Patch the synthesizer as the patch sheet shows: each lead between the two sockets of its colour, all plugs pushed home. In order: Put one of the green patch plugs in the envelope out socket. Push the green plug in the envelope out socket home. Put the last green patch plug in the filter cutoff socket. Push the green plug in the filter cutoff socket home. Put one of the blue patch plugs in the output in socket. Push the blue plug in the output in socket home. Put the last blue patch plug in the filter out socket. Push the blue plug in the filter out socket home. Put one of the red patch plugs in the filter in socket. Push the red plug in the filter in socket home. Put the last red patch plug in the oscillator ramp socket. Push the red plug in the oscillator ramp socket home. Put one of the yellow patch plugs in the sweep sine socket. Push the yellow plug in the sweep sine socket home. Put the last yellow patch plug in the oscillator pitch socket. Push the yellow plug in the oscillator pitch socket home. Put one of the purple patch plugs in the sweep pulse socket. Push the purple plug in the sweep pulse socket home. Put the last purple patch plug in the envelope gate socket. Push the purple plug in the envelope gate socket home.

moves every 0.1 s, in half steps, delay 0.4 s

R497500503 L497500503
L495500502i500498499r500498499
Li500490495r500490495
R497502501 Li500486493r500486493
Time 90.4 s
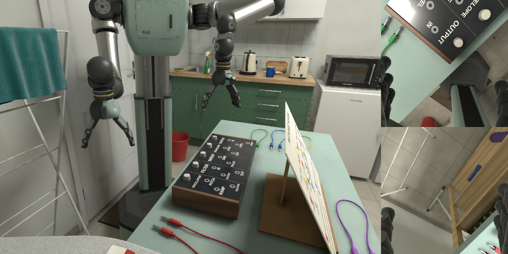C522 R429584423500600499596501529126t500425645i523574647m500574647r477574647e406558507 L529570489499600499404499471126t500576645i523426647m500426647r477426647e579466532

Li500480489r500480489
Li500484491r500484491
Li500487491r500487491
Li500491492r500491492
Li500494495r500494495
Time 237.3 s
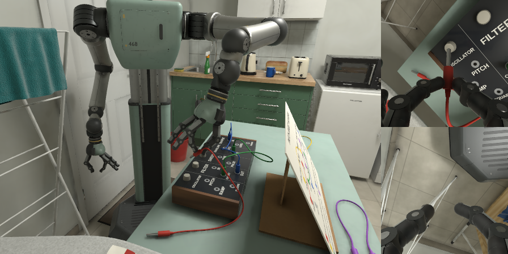C522 R376665508497599486599505516024t500478645i523602629m500520647r477602629e373545583 L503579402469593481589536528008t500519645i523418643m500493646r477418643e565496474

L518506540466522482500i500502501r500502501
L517504538465520479500t500495499m500509496
L516508539463520479500i500499500r500499499
L518510540460522482500i500499499r500498499
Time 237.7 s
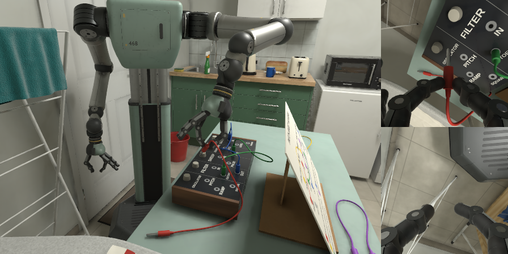C522 R376665508497599486599505516024t500478645i523602629m500520647r477602629e373545582 L509578410470589466595532500008t500519645i523419643m500493646r477419644e576495488

L518516540461522484500t500493498
L516526533469518487500
L512538525477514492500t500492497i500501500m500511494r500501501
L507544515489508496500t500493498i500502501m500509496r500503501
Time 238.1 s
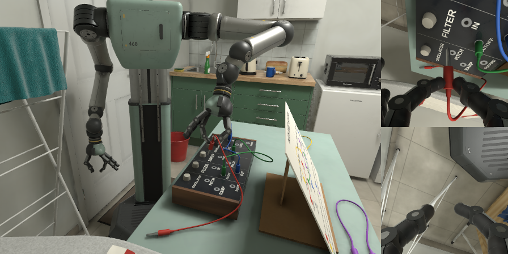C522 R376665508497599486599505516024t500478645i523602629m500520647r477602629e373545582 L514579417476581446597514479008t500519646i523419644m500494646r477420644e583497502

L505544510m500511495
L498528506t500494498i500500501m500508496r500501500
Li500499500r500498499
Li500498499
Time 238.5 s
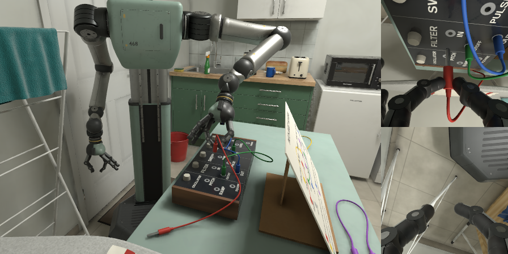C522 R376665508497599486599505516024t500478645i523602629m500520647r477602629e373545582 L518585423476571434594500466008t500519646i523420643m500494645r477419644e587502518

Lr500498499
L497500503498500499500
L497500501
L494502500497500497500
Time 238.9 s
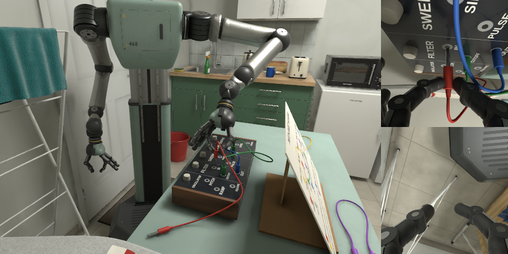C522 R376665508497599486599505516024t500478645i523602629m500520647r477602629e373545582 L519590424476571434594500465008t500519646i523420644m500493645r477420644e587504519

L487506495492500493500
L486510497490500492500
L492510499
L497510501
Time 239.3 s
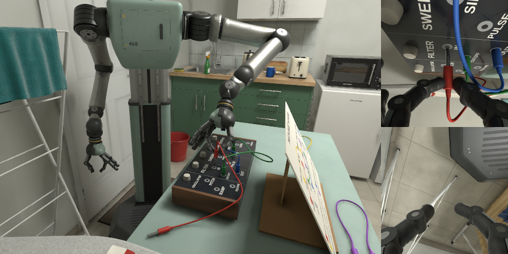C522 R376665508497599486599505516024t500478645i523602629m500520647r477602629e373545582 L519590424476570433594499466008t500519646i523419643m500493645r477419643e587504519

L497514503
L497512503
Lt500493498i500499500m500506498r500499500
L497502501
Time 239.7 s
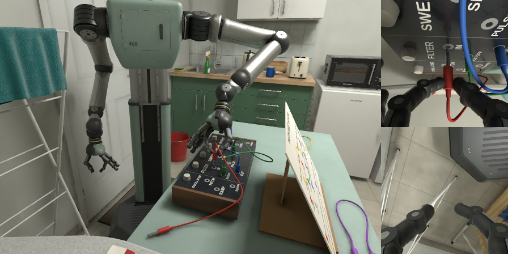C522 R376665508497599486599505516024t500478645i523602629m500520647r477602629e373545582 L517592423479568430594494466008t500519646i523419643m500493645r477419643e586507517

hold
hold
hold
hold
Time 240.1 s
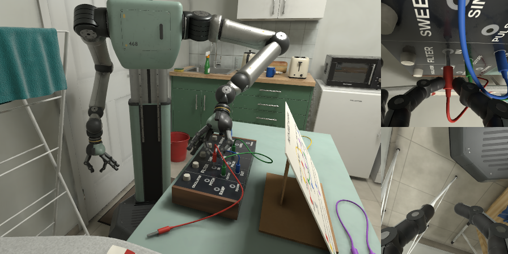C522 R376665508497599486599505516024t500478645i523602629m500520647r477602629e373545582 L517593423479568430594494466008t500519646i523418643m500493646r477418643e586507517

L498502499
L499504497
L498502499
hold
hold
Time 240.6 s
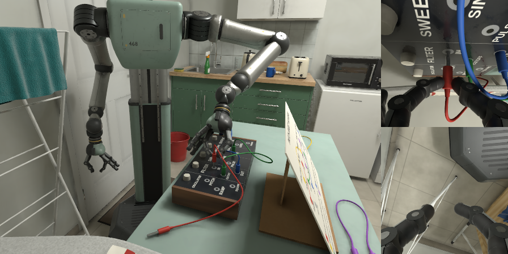C522 R376665508497599486599505516024t500478645i523602629m500520647r477602629e373545582 L517593423478568430594494466008t500518645i523418643m500492646r477418643e586508517

hold
L497504501
L497508501
hold
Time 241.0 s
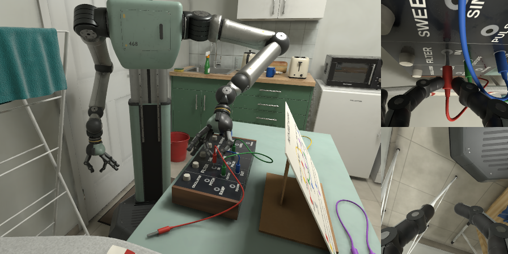C522 R376665508497599486599505516024t500478645i523602629m500520647r477602629e373545582 L518594422478568430594494466008t500518645i523418643m500492646r477418643e586508516

hold
Lt500492497i500501500m500510496r500501500
Li500502501r500502501
L497504503t500494497i500496498m500505497r500496498
Lt500499499i500487492m500496499r500487492
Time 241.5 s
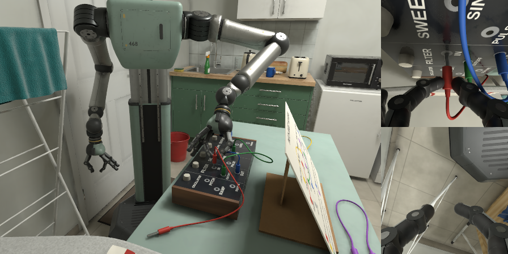C522 R376665508497599486599505516024t500478645i523602629m500520647r477602629e373545582 L518594422478568430594494466008t500518645i523418643m500492646r477418643e586508516

L497504501t500502500i500483489m500490501r500483489
L496504501503500499500t500503500i500484489m500490501r500484489
L494500498513500498500t500504500i500489492m500491501r500489492e498486476
L496494494524500498500i500494495m500496500r500494495
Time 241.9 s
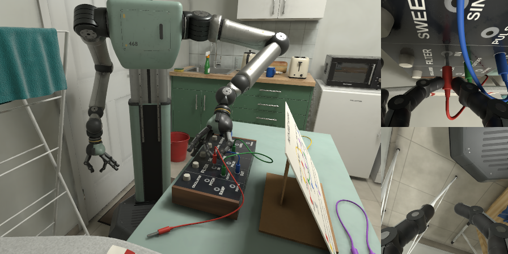C522 R376665508497599486599505516024t500478645i523602629m500520647r477602629e373545582 L518594422478568430594494466008t500517645i523418643m500492646r477418643e586508516

L499490491531498496500m500499500
L501492492533498497500
L500492494533500497500
L500492494531500496500
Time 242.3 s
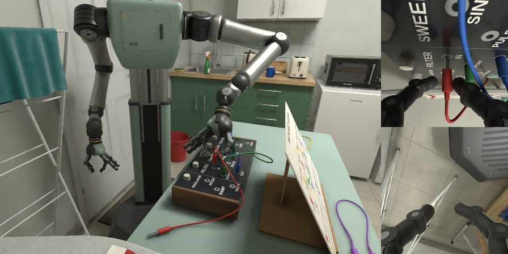C522 R376665508497599486599505516024t500478645i523602629m500520647r477602629e373546582 L517595422479571433594495465020t500519645i523400631m500482647r477400631e586507514

L499494497520498496500
Lt500499500
L497500503503500499500
hold
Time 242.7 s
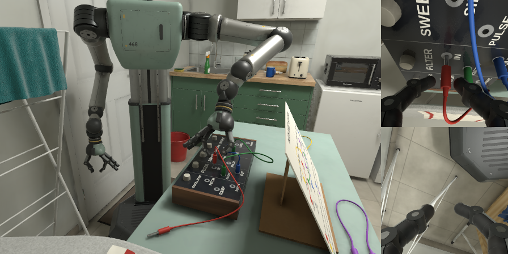C522 R376665508497599486599505516024t500478645i523602629m500520647r477602629e373546583 L518594421480584450594501465022t500521645i523398630m500481647r477398630e583502504

L496500501t500499500m500502500
L493500502t500496500m500505500
L492498504502500501500t500496500m500505500
Lt500496500m500505500
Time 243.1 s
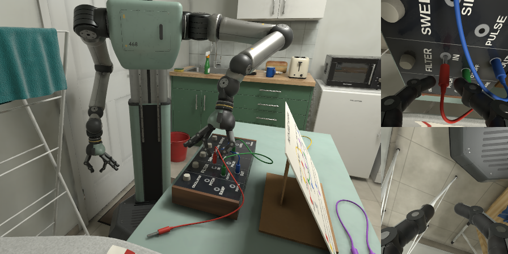C522 R376665508497599486599505516024t500478645i523602629m500520647r477602629e373546583 L518593420482589458594503466022t500521645i523398630m500481647r477398630e582501499

Lt500496500m500506500
Lt500496500m500506500
Lt500499500m500502499
Lt500489495i500501500m500518491r500501500
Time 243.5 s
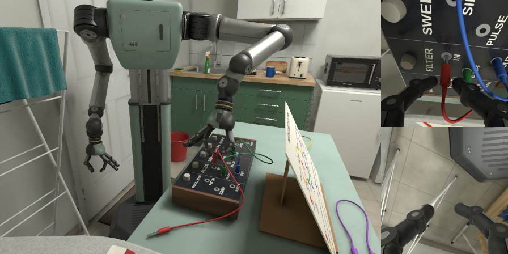C522 R376665508497599486599505516024t500478645i523602629m500520647r477602629e373546583 L518593421481589459594504465016t500518645i523398630m500485647r477398630e581501499

Lt500478489i500503503m500534479r500504503
Lt500470482i500506505m500542468r500506505
Li500507505m500541470r500506505
Lt500471483i500507505m500541470r500504503
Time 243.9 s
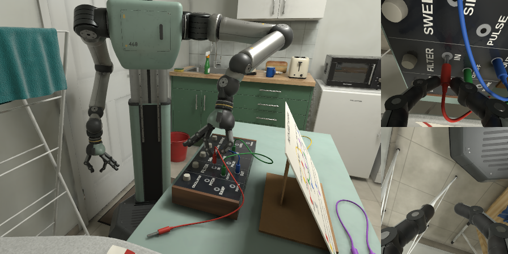C522 R376665508497599486599505516024t500478645i523602629m500520647r477602629e373546583 L518593421481589459594504465011t500516645i523398630m500488648r477398630e581501499

Li500507505r500503502
Li500507504r500503502
L497504503i500507504r500503502
L497506503501500498500
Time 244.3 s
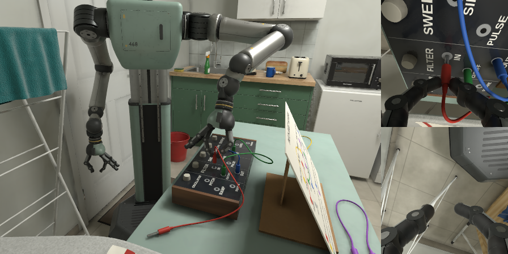C522 R376665508497599486599505516024t500478645i523602629m500520647r477602629e373546583 L518593421481589459594504465007t500514644i523404635m500490646r477406637e581501499

L497510503i500506503r500503502
L497512503
L497514503i500505502m500542470
L498518506t500472484i500504502
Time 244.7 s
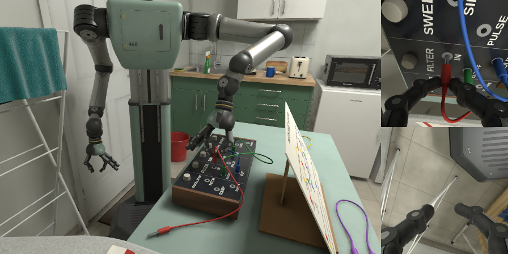C522 R376665508497599486599505516024t500478645i523602629m500520647r477602629e373546583 L517593421481589459594504465007t500514644i523414641m500490646r477410639e581501499

L497516503
L498516506
L498518506
L498522506
